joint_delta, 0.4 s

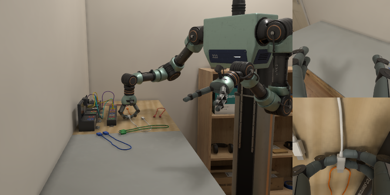R joints -6 49 97 42 -91 23, 384 -499 808, -4 -11 -99, 95 -30 0, 10, tips 0 -15 129, 12 11 129, -12 13 130. L joints -9 -1 137 0 -62 90, 532 235 1035, 91 0 -41, 0 -100 0, 126, tips 0 75 145, 12 -74 147, -12 -74 147. Torso joints 736. Base. Camera 1267 952 1228, -56 -81 -17, -82 57 -1

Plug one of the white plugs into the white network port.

R498509508509496507490t500503499i500498499m500497498 B500500500
